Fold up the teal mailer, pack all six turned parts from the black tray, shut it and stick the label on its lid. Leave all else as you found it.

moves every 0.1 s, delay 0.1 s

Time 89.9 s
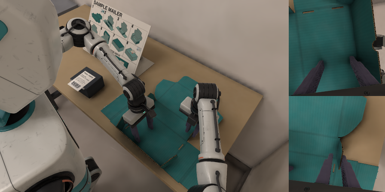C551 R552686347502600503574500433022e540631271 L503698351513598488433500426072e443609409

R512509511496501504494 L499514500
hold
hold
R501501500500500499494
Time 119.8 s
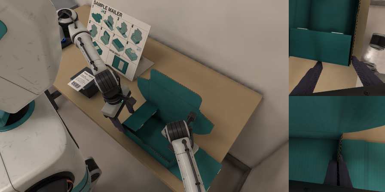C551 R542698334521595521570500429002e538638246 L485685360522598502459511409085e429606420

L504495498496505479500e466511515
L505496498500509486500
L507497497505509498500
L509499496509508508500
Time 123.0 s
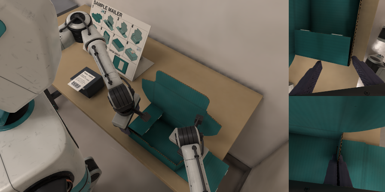C551 R549698331520595524577500436002e537636240 L491683356509596526463528411085e449599402

L502495499507499497500
L505496498506507498500
L509498497503515499500
L511501496501519499500
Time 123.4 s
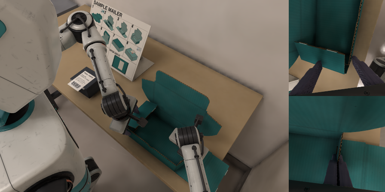C551 R549698331520595524577500436002e537636240 L492680355516593534460537416084e452597398

L511503497499519500500
L507502498499512501500
L503501500499504500500
hold
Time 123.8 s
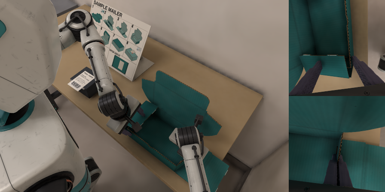C551 R549698331520595524577500436002e537636240 L495681354523593529442537427084e450597400

L501501501500500500500
L502502501
L506505498498501502500
L511508496496501504500
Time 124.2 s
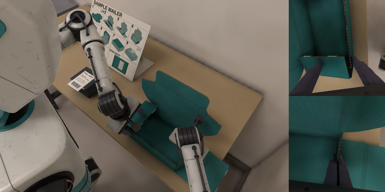C551 R549698331520595524577500436002e537636240 L495681354523593529442537427084e451597400

L513509495494501506500e502505499
L511509494493501506500
L510510495492500505500
L510512495492500506500
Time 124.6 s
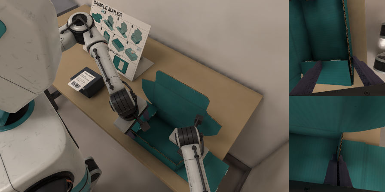C551 R549698331520595524577500436002e537636240 L499684351516596521439526426084e451599400

L509518495492500508500
L508523496492500508500
R497514500 L506523497493502506500
hold
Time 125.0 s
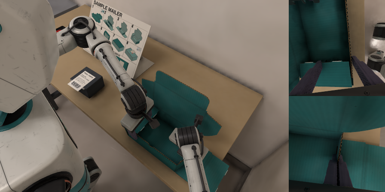C551 R549698331521595524577499436002e537636241 L501684350507598516440517422084e453602398

hold
hold
hold
hold
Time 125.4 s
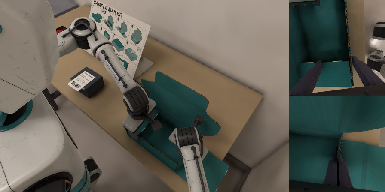C551 R549698331521595525577500436002e537636240 L502684350506598517439517423084e454602397

hold
hold
hold
L496508503497501495500
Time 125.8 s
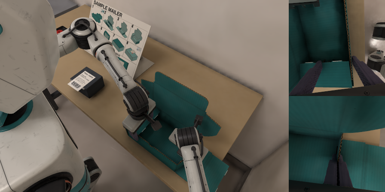C551 R549698331521595525577500436002e537636240 L502684349507598517439517423084e454602397

L490494506500501487500
L482479507495501486500
L478469508487501488531e454485544
L476472516480502493500e436490551
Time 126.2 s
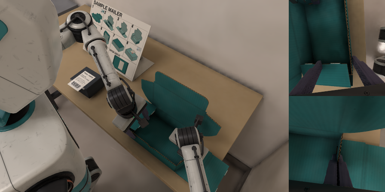C551 R549698331520595524577500436002e537636240 L496678351525596514442526423084e442596410

L476476523476504496500
L474488526477504494500
L471507526481503491500
L475522520487502492500
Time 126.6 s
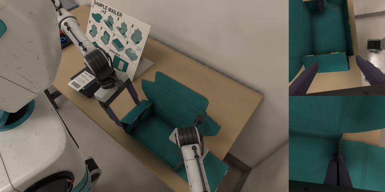C551 R549698331520595524577500436002e537636240 L485670361536592482440507421116e404604429

L485528513493500494500
L495522506497500496500
L499511502
hold
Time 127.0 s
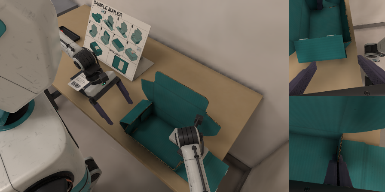C551 R549698331520595524577500436002e537636240 L479679366543586472439505421116e391611430

hold
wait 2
L501501502
hold
hold
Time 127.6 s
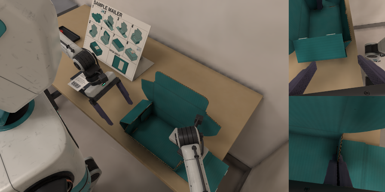C551 R549698331520595524577500436002e537636240 L479680366543586472439505421116e391611430

L502501500500498501507
L504503495502490504500
L506504489505482507500
L508504487506478508500e557493491
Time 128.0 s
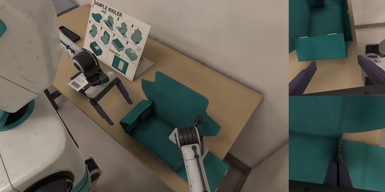C551 R549698331520595524577500436002e537636240 L479680364542588479448505415116e400611429

L508504487506477508505e561493486
L510506486504472506500e561500481
L512507486502470503491e555505478
L516506497500481502500e530504486
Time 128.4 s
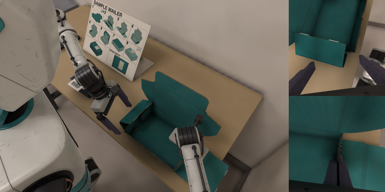C551 R549698331520595524577500436002e537636240 L483682359537593499478508403124e420609424

L518504509499494502487e506502497
L513504509499502501500e496500503
L508504503500506499493
L506502498503509499500
